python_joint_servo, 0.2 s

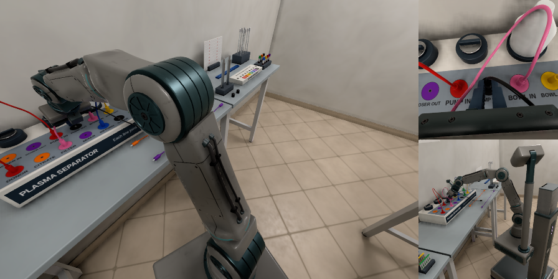R joints -19 18 13 88 -13 35 15, 622 307 113, 59 28 -76, 41 -91 -2, 11. Torso joints 286. Base. Camera -4 110 452, 64 -35 -69, -49 -87 0
arm.servo_j([-0.335, 0.307, 0.235, 1.532, -0.228, 0.618, 0.261])
arm.gripper.move(0.011)
torso.move(0.286)
base.move(0.000, 0.000, 0.000)

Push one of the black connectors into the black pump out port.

arm.servo_j([-0.338, 0.311, 0.232, 1.540, -0.232, 0.608, 0.265])
arm.gripper.move(0.000)
